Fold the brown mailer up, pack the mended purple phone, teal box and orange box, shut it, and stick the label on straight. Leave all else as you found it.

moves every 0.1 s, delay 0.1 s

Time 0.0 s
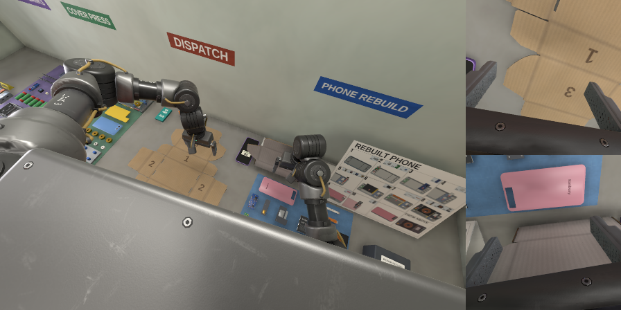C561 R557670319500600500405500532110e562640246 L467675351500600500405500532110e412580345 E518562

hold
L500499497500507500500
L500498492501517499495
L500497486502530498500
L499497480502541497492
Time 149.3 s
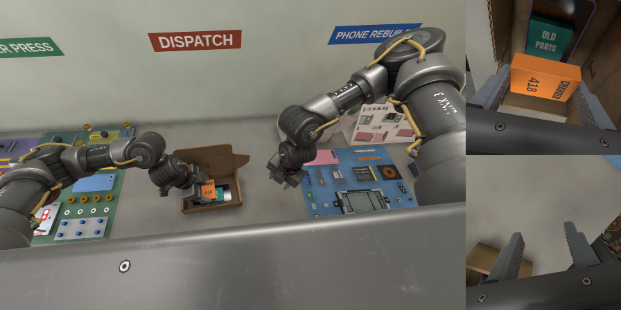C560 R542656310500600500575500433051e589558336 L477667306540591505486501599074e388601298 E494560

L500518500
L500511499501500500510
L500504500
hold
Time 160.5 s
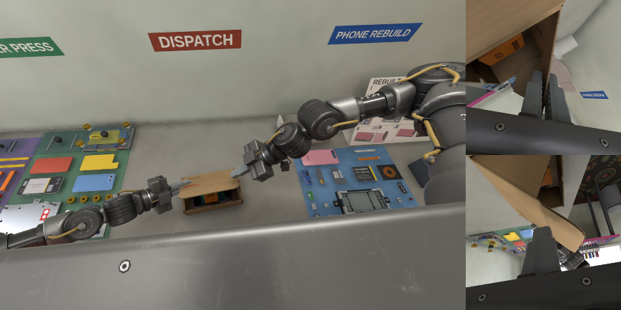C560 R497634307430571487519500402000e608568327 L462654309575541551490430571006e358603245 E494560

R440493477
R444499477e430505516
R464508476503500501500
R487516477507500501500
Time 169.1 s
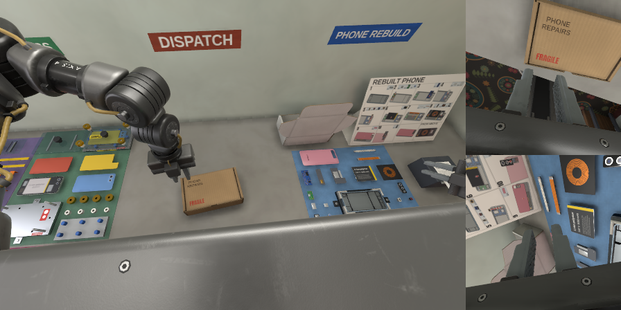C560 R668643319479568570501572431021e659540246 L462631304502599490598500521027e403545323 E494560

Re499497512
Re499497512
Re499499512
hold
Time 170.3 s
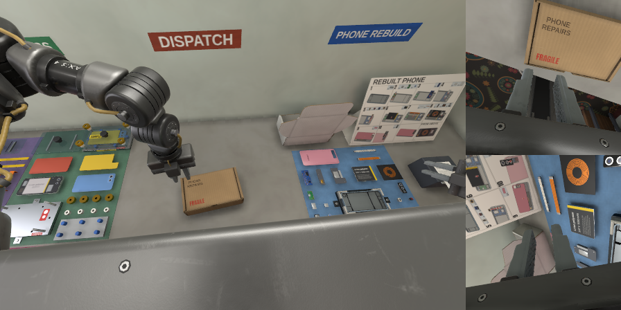C560 R668642319479568570501572431021e657538260 L462631304502599490598500521027e403545322 E494560

Re498502512
Re497501514
Re497503515
Re496503517
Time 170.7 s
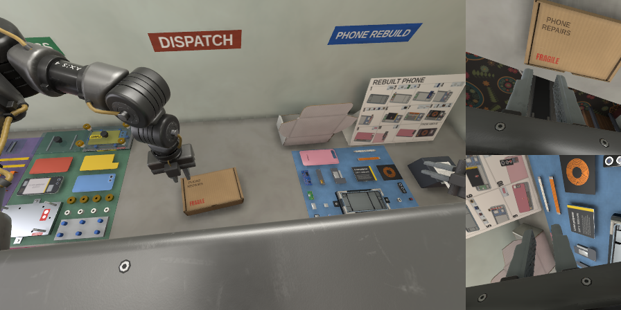C560 R668643319479568570501572431021e656539265 L462631304502599490598500521027e403546322 E494560

R503499499501501500500e497505513
R526496491505502499500
R553493481510504497500
R569492472512505496500
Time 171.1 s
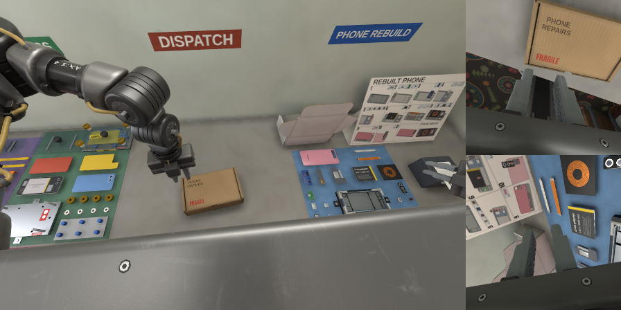C560 R671642318481567572501573432021e656541268 L462631304502599489598500521027e404545322 E494560

R568493469512505496500
R558494472511504497500
R543494479509503497500
R533495485507503497500e491554462
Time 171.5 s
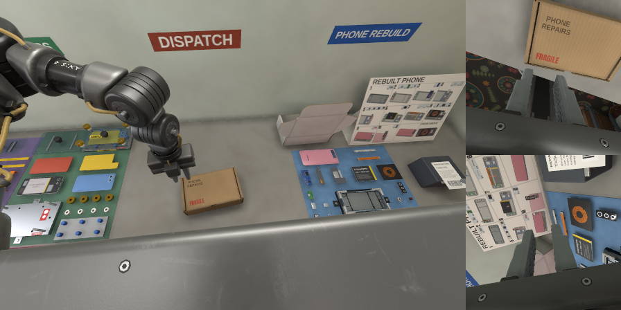C560 R696639308487556582501582443021e658560250 L461631305502599490598500521027e403545323 E494560

R531495487506503497500e485558468
R533496485506504497500e481559479
R536496482506504498500e483548495
R537497481506504498500
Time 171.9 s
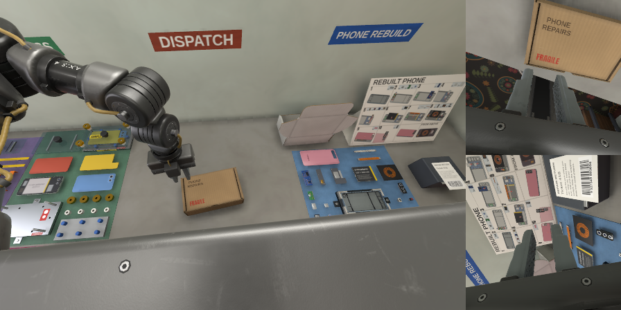C560 R709637302492550586503587450021e654581238 L462631304502599489598500521027e403545322 E494560

R526497486505502500500
R513497494503501500500
hold
R500499501500500499500
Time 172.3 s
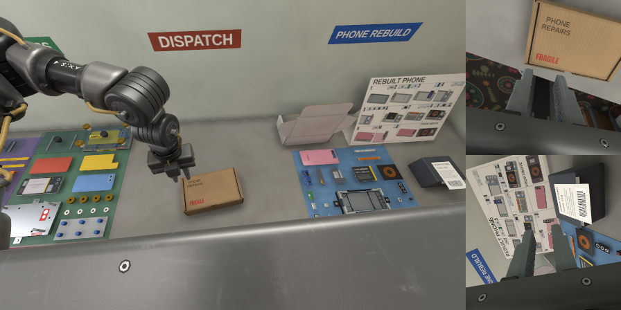C560 R719636296495544590501590456021e650589240 L462631304502599490598500521027e403545322 E494560

hold
R500500501
hold
hold
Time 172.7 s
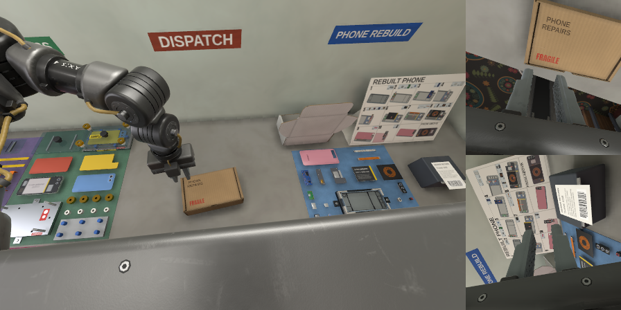C560 R719636296496544590502590456021e650589240 L462631304502599490598500521027e403545323 E494560

hold
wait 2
L499501500
hold
hold
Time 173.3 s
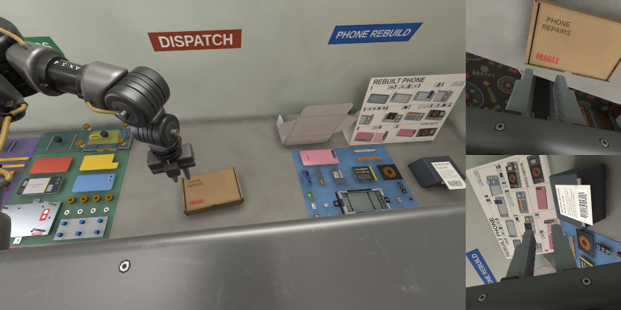C560 R719636296496544590502590456021e651589240 L462631304502599490598500521027e403545322 E494560

hold
hold
R500505500e500505501 L500504499e501503500
R500512500e500512501 L500512500e501511500
R500521500e500520501 L500521500e501521500
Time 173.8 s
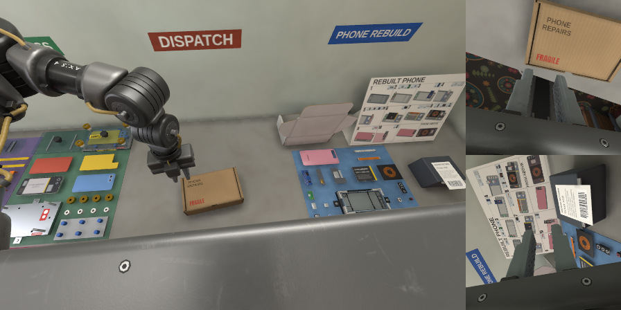C560 R719636296496544590502590456021e651589241 L461631304502599490598500521027e403545322 E494560

R500527500e499524501 L500527500e501527500
R500528500e499525501 L500528500e501528500
R500526500e500524501 L500527500e501526500
R500523500e500523500 L500523500e500523500
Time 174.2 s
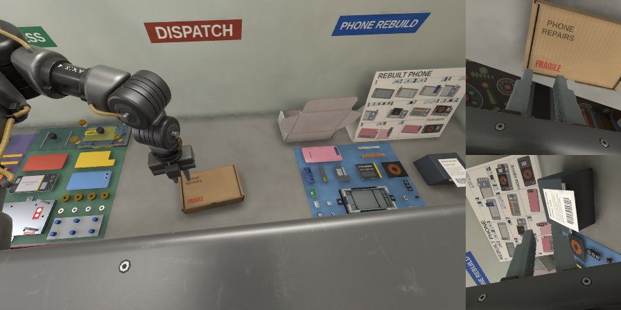C560 R719638296496544590502590456021e650589241 L461633304502599489598500521027e403547322 E494560

R500523499e500523500 L500523500e500523500
R500522499e500523500 L500521500e500522500
R500522500e500523500 L500522500e500522500
R500520500e500522500 L500520500e500521500
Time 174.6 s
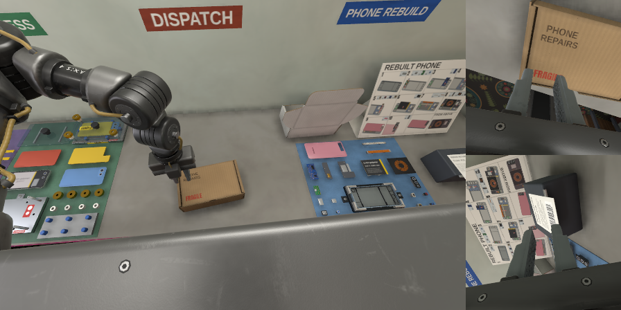C560 R719638296496544590502590456021e650589241 L462633304502599489598500521027e403547323 E494560

R500515500e501520499 L499516500e500516500
R500507500e501512499 Le500508500
hold
hold
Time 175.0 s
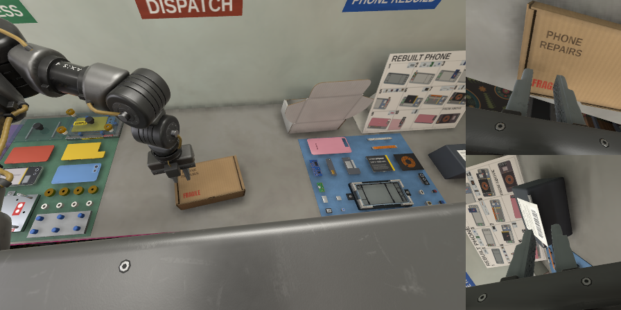C560 R719636296496544590502590456021e650589241 L461631304502599490598500521027e403545322 E494560

hold
hold
R499501501
R497503505500499500500e501497497
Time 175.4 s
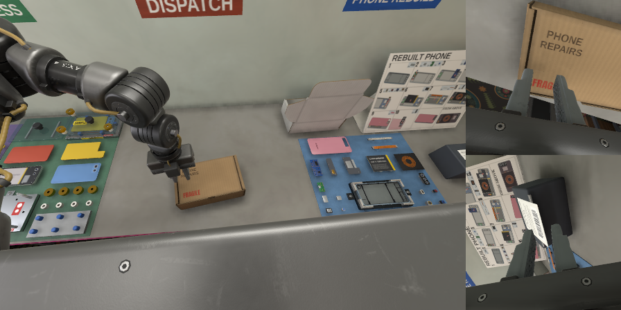C560 R719636296496544590502590456021e651589241 L461631304502599490598500521027e403545322 E494560

R495506511e502495496
R493507519500498500500e502495500
R492508524
R494505525
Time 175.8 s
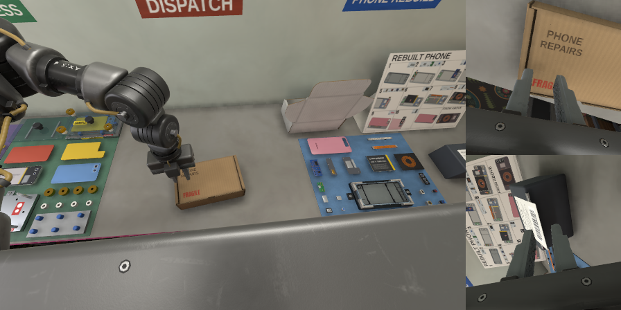C560 R717638301494544590503590456021e651588240 L461631304502599490598500521027e403545323 E494560

R496502520500500500495
R498499514
R499498509500500500479
R500496504
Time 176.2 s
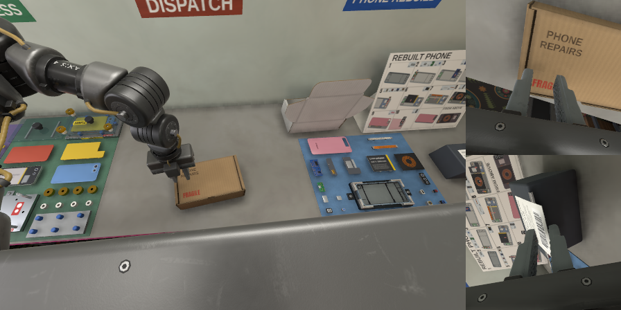C560 R716639308494544590503590456010e652586242 L461631304502599490598500521027e403545322 E494560

R500494505
R500499503
R499502504
R500503503
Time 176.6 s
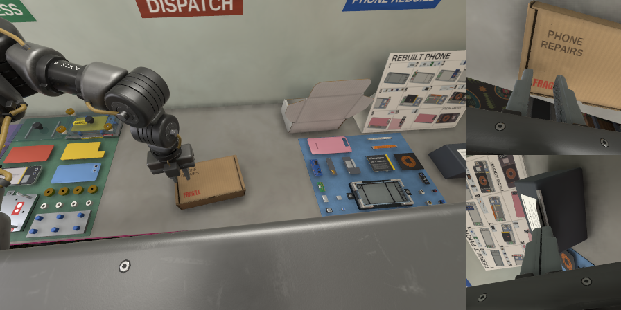C560 R716636309494543590503590457000e653585242 L461631304502599490598500521027e403545323 E494560

hold
hold
hold
hold
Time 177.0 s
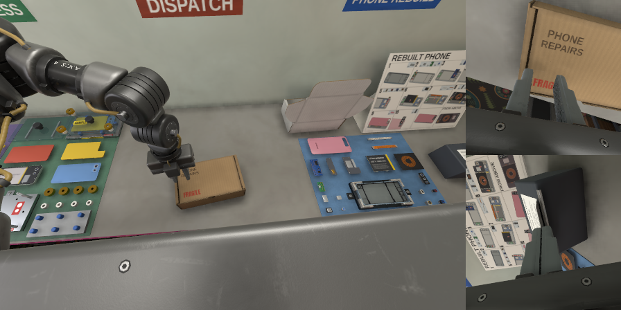C560 R716636309494543590503590457000e653585243 L461631305502599490598500521027e403545323 E494560

L501500501
L502500502
hold
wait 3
R500503503e502494496
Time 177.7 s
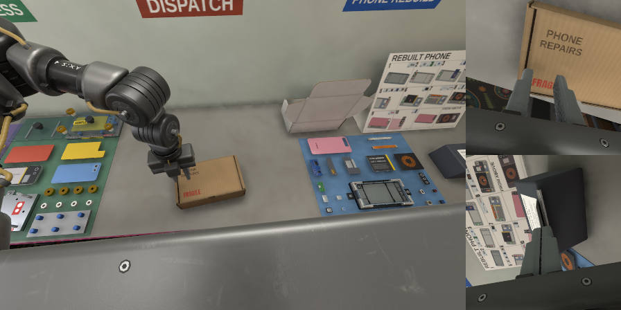C560 R716636309494543590503590457000e653585243 L462631305502599490598500521027e404545323 E494560

Re504488491
Re505485489
Re504486490
Re503489491
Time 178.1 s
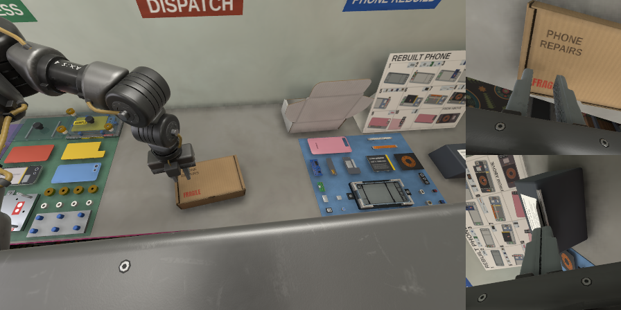C560 R716637309494543590503590457000e654582240 L462631305502599490598500521027e404545323 E494560

Re502491493 L501501502
Re502493494
hold
hold
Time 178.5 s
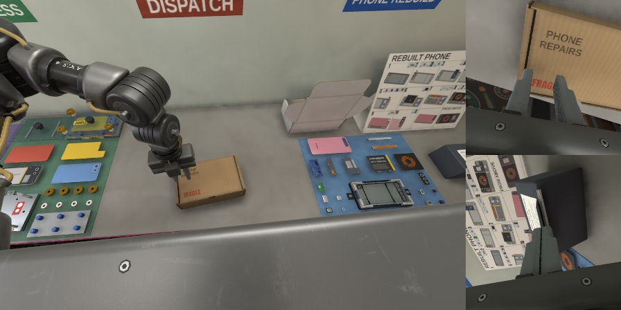C560 R716637309494543590503590457000e655578236 L462631305502599490598500521027e404545323 E494560

hold
hold
Re500499501
Re501499502
Re501501522
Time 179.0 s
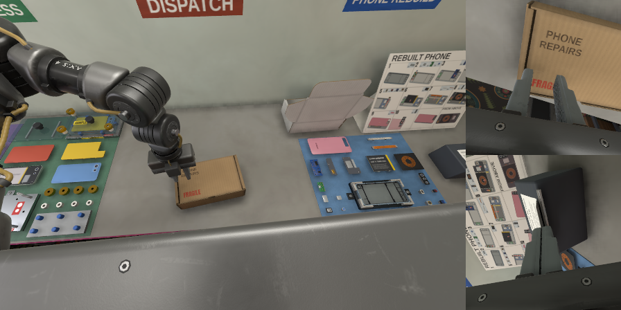C560 R716637309494543590503590457000e655578236 L462631305502599490598500521027e404545323 E494560

R500499502e501497499
R500489499e503487490
R501474497e504476481
R501457494e504470476
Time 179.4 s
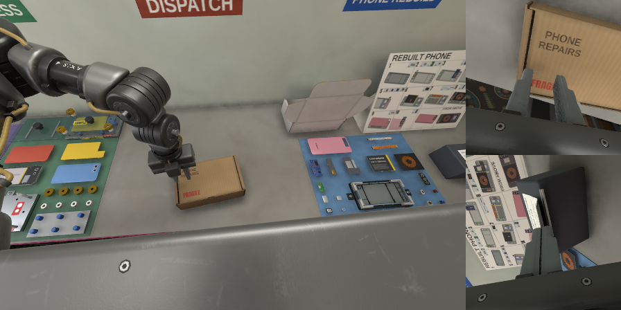C560 R715635308494544590503590456000e654576234 L462632305502599489598500521027e403545322 E494560

R489454496500498500500e503490507
R462467505501492501500e497511498
R431482516501486503500e490529486
R407486523501480503500e484536472
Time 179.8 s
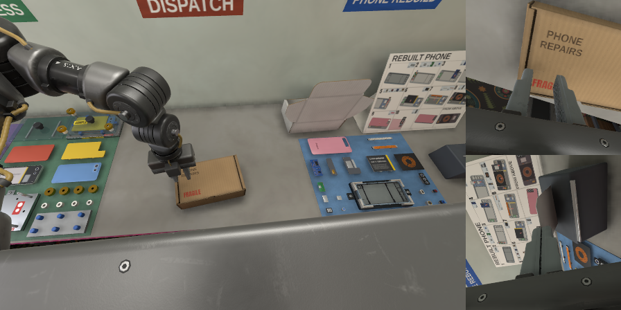C560 R713622309494544590503590456000e656570230 L462631305502599490598500521027e404545323 E494560

R411490520501481501500
R423495519501484501500
R423496521501485502500
R424498522500485502500
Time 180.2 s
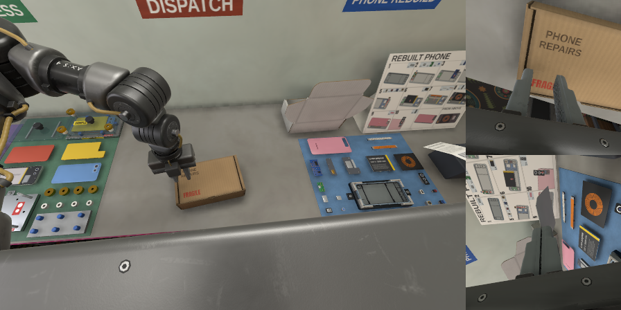C560 R680619317472543586513590459000e650583220 L462632305502599490598500521027e404546323 E494560

R425498521501485502500
R424497519501484502500
R422497517501484502500
R422499515501483502500e497511507
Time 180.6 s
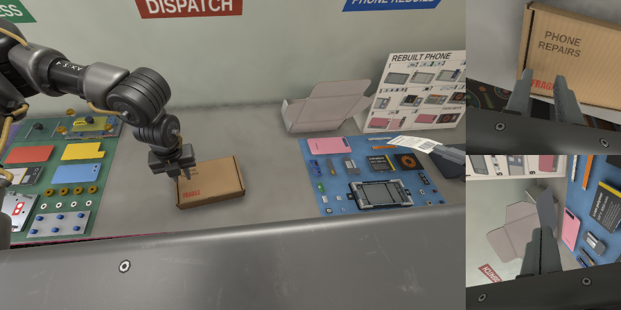C560 R652618324455542579519591463000e645591219 L462632305502599490598500521027e403546323 E494560

R422500512501482502500e498510510
R422500509501481502500
R422500506501481502500
R421501504501481502500
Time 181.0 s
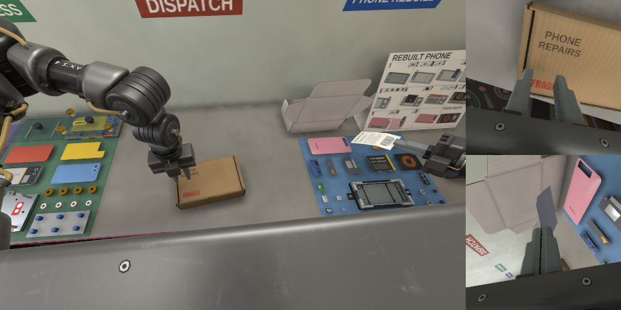C560 R622618328438541567526591469000e644595222 L462631305502599490598500521027e403545322 E494560

R421501502501480502500
R421501502501480502500
R421501501501479503500
R422502501500479503500
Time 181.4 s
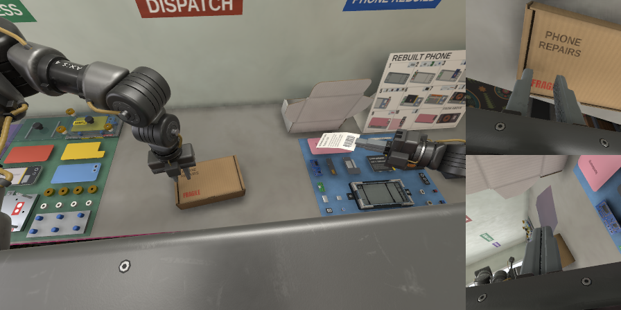C560 R593619329422539549532592478000e644598231 L462631305502599490598500521027e404545323 E494560

R423501500500480502500
R422501499500480502500e489516552
R422501496501481502500e481521554
R422502494501481502500e474525554
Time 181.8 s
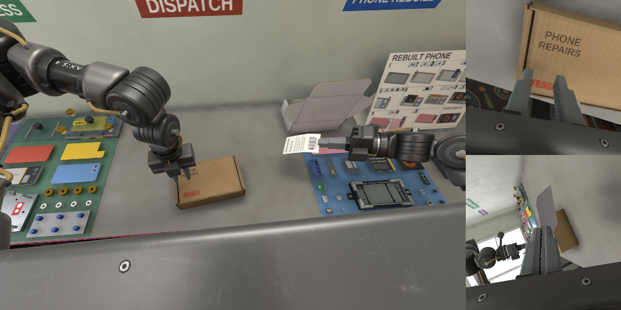C560 R564619329411537527535593487000e643602248 L462631305502599490598500521027e404545323 E494560

R423503490500482501500e468526553
R425503487500483501500e462527550
R425503483500484501500e457527546
R426503479500484502500
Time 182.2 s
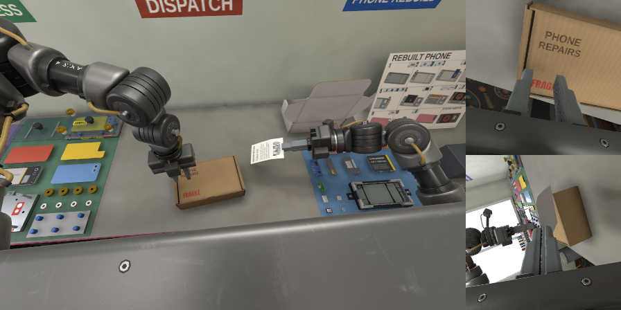C560 R536621325407536507536593497000e632612267 L462632305502599490598500521027e404545322 E494560

R426504476500485501500e456518541
R428504476500486501500e456515538
R433504477500487501500
R444503480500489501500
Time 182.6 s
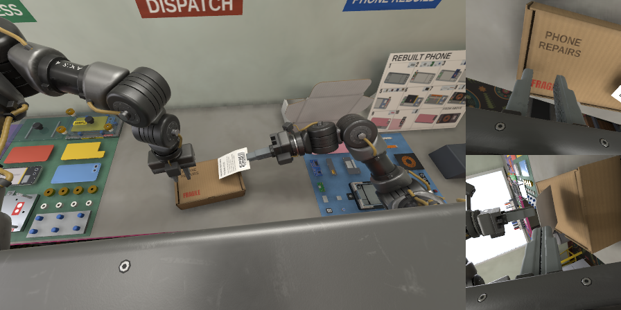C560 R508623316407535489534594504000e615620283 L462631305502599490598500521027e404545323 E494560

R460502485500492500500e469505520
R479501492500496500500e486500511
hold
hold
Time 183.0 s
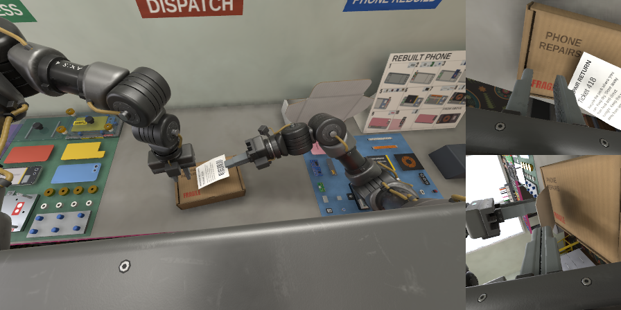C560 R495624312408534480533594507000e603623291 L462632305502599490598500521027e404545322 E494560

hold
hold
hold
L499500499
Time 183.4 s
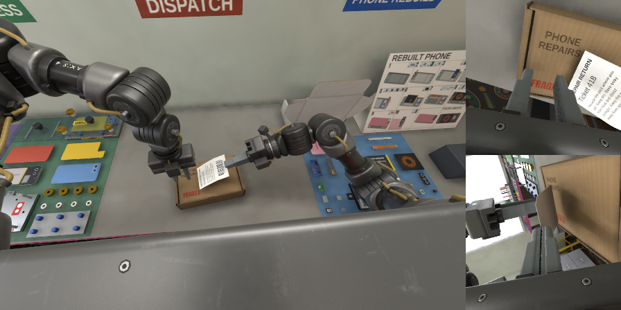C560 R495624312408534480533594507000e603623291 L462632305502599490598500521027e404545323 E494560

L499499499
hold
hold
hold
R502503502
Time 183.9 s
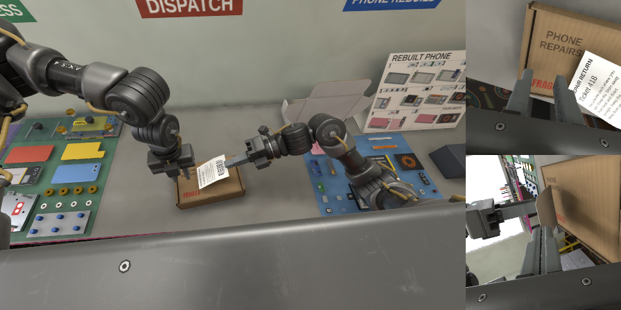C560 R495624312408534480533594507000e603623291 L461631304502599490598500521027e403545322 E494560

R504507503
R504509503
R503510501 L502501500
R504512501 L512502502e514490505
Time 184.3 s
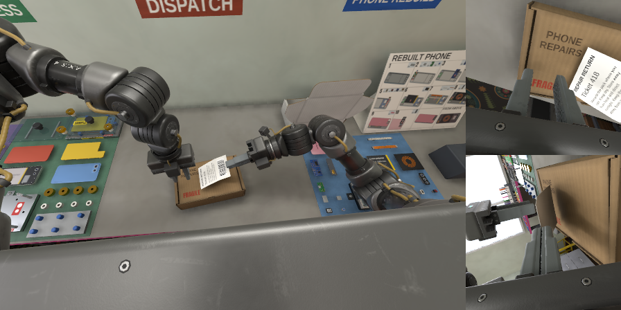C560 R496626313408534480533594507000e603623290 L461631304502599490598500521027e403545322 E494560

R507515502 L525504506e532483508
R509517502 L541507511e549483511
R510518502 L550510513e554495511
R507517501 L546514512
